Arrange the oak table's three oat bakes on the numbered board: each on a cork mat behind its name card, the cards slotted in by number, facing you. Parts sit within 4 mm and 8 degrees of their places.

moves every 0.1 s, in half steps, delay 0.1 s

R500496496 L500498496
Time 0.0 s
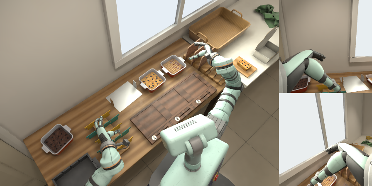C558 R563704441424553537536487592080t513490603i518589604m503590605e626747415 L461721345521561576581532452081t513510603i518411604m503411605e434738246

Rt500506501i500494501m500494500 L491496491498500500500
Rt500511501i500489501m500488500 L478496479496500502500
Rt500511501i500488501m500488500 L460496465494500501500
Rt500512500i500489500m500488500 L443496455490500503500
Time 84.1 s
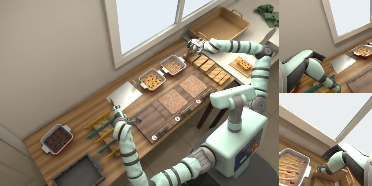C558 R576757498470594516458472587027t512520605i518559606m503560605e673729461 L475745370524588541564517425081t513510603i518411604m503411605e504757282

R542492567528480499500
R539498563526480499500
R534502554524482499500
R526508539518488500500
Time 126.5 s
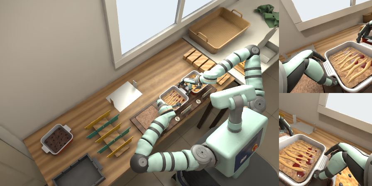C558 R562785433468590470435502576040t513503604i512575605m505537561e656731464 L532785406537588529566498425040t513497605i513425605m505464561e496747309

Rm500500501 Lm500500501
R500496498500498500500t500505500i500493500 L498498498t500496500i500505500
R498494496500496500500t500511500i500488500 L495496493500498500500t500490500i500511500
R498494496t500511500i500487500 L495496491500496500500t500489500i500512500
Rt500501500i500498500 Lt500495500i500510500
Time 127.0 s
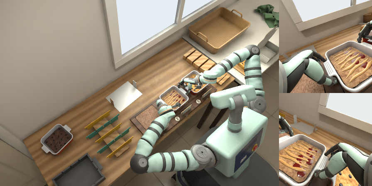C558 R562784433469590469433503575034t513507604i512569605m505537562e656731464 L531785406537588530566498425034t513493605i513430605m505464562e497747308

Rt501511499i501490499m500500499 L500496498t500495499i501506499m500500499
Rt502523496i503478495m500500497 Lt500482497i502518496m500500498
R502496498t503532493i504470492 Lt501469493i503528492m500500497
R502494498m500500497 L502494500t501469493i503528492
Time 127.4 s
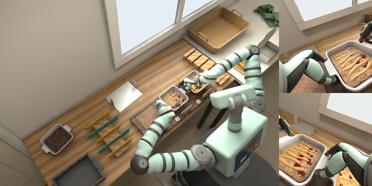C558 R562784433469590469433503574029t512509604i513566605m505537561e656731464 L531785405536588530567498426030t513491604i513434605m505464562e497747308

R504488498t503534491i504467489m500500497 L502488500t502465491i504532490m500500497
R506488501 L502488502502502502500t503465490
R506496501500502500500m500500497 L504494504m500500497
R506502499 L506500503m500500497
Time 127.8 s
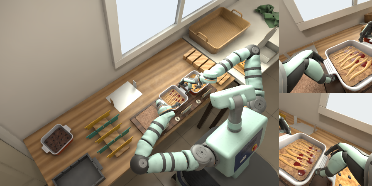C558 R562783433469590469434502575028t514510605i516566605m505537558e657731464 L531785406536588530566498425020t512486604i512442604m505464558e497746308

R504502498 L504502500t503473493i504523493e499498506
R502500498t501518497i500482496 L502502498t502488498i502511498m500500499
R502496498t500499500i500499500m500500501 L502496498t500501500i499500500m500500502
Ri500501500 Lt500502500i499500500
